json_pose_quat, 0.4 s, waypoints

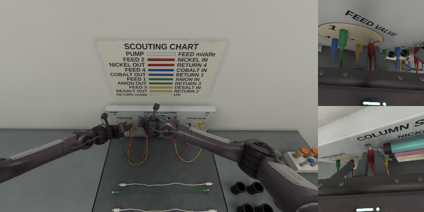R 583 76 229, 67 25 -70, -1 -94 -34, 12. L 581 174 173, 64 -43 -63, -1 -83 56, 12. Base. Head 0 48. Camera 134 2 852, 67 0 -75, 0 -100 0
{"right": {"position": [0.583, 0.076, 0.229], "rotation": [0.160, -0.921, 0.065, -0.350], "gripper": 0.012}, "left": {"position": [0.581, 0.174, 0.173], "rotation": [0.276, 0.899, 0.097, 0.326], "gripper": 0.012}, "base": [0.000, 0.000, 0.000], "head": [0.001, 0.838]}

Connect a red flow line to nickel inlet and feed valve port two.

{"right": {"position": [0.599, 0.074, 0.230], "rotation": [0.159, -0.919, 0.064, -0.354], "gripper": 0.000}, "left": {"position": [0.598, 0.175, 0.177], "rotation": [0.277, 0.896, 0.097, 0.333], "gripper": 0.000}, "head": [0.003, 0.837]}
